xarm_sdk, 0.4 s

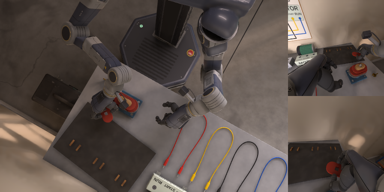R 520 2 108, 25 32 -91, 79 -61 1, 23, tips 17 21 106, 17 73 108, 6 45 63, -10 43 56, -22 42 51. L 404 193 192, -1 -57 -82, -100 0 2, 25, tips 15 -19 124, 15 -75 126, 7 -44 74, -10 -40 66, -22 -39 60. Base. Camera 495 170 1440, -9 -5 -99, -49 87 0
right.set_servo_cartesian([520.4, 2.0, 107.6, 179.6, -23.9, 52.6])
right.set_gripper_position(203)
right.move_thumb(16.8, 20.7, 106.4)
right.move_index(17.2, 72.7, 107.9)
right.move_middle(6.5, 44.6, 62.9)
right.move_ring(-10.0, 43.4, 55.7)
right.move_little(-22.1, 41.6, 50.7)
left.set_servo_cartesian([403.9, 192.6, 191.6, 178.7, -34.8, -89.1])
left.set_gripper_position(224)
left.move_thumb(15.4, -19.0, 124.2)
left.move_index(14.8, -75.0, 125.6)
left.move_middle(6.7, -43.7, 73.6)
left.move_ring(-10.2, -40.2, 65.9)
left.move_little(-21.7, -38.7, 59.6)
base.move(0.0, 0.0, 0.0)

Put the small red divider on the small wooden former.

right.set_servo_cartesian([482.2, 20.1, 130.6, 179.9, -24.0, 69.9])
right.set_gripper_position(69)
right.move_thumb(16.8, 24.6, 105.6)
right.move_index(17.9, 67.5, 105.9)
right.move_middle(6.5, 44.7, 63.7)
right.move_ring(-10.0, 42.4, 56.7)
right.move_little(-22.0, 41.6, 51.7)
left.set_servo_cartesian([403.8, 192.7, 191.6, 178.7, -34.8, -89.1])
left.move_thumb(15.6, -19.7, 124.2)
left.move_index(14.7, -75.1, 125.6)
left.move_middle(6.6, -43.7, 73.7)
left.move_ring(-10.2, -40.1, 65.8)
left.move_little(-21.5, -38.7, 59.7)
base.move(-0.2, 0.1, 0.0)
